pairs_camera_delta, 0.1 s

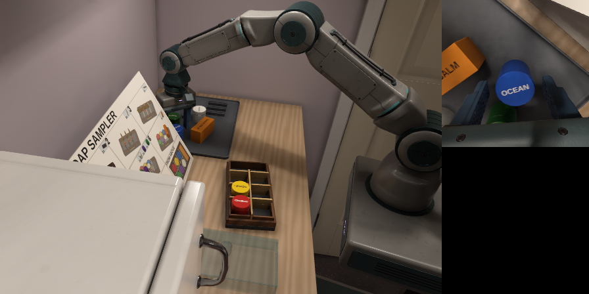R -139 -61 1134, -7 81 58, -83 28 -49, 63. Camera 1521, 7 -81 -58

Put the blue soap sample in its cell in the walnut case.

position x=+0 y=+0 z=+0 grip=-25
